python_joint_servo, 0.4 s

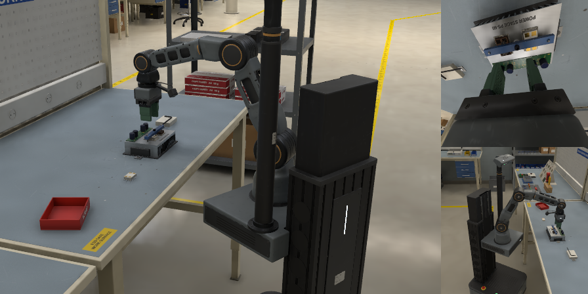R joints -22 19 88 0 73 -7, 494 178 117, 0 -1 -100, -50 87 -1, 42. Torso joints 400. Base. Camera -1056 1195 700, 71 -61 -35, -65 -76 1
arm.servo_j([-0.391, 0.336, 1.528, -0.006, 1.281, -0.128])
arm.gripper.move(0.042)
torso.move(0.400)
base.move(0.000, 0.000, 0.000)

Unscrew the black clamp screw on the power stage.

arm.servo_j([-0.403, 0.297, 1.655, -0.006, 1.194, -0.125])
arm.gripper.move(0.019)
